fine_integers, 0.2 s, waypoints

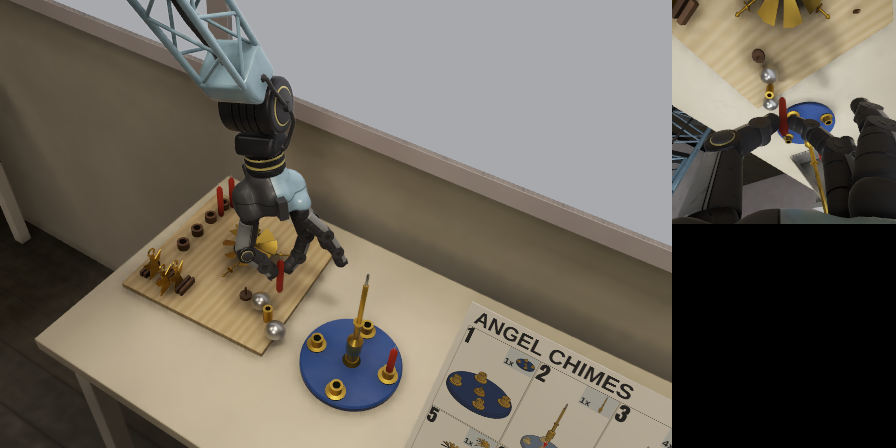R 649 -315 137, -19 -17 -97, 51 -86 5, 6, tips 0 -16 175, 30 96 176, 0 13 177, -30 96 176. Camera 24 -406 852, 72 1 -70, 10 -99 9
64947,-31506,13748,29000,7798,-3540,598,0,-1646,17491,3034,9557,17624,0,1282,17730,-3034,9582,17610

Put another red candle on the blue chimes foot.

61630,-35591,12932,28986,7792,-3576,0,0,-15,16712,3034,9513,17653,0,-1410,16419,-3034,9530,17641
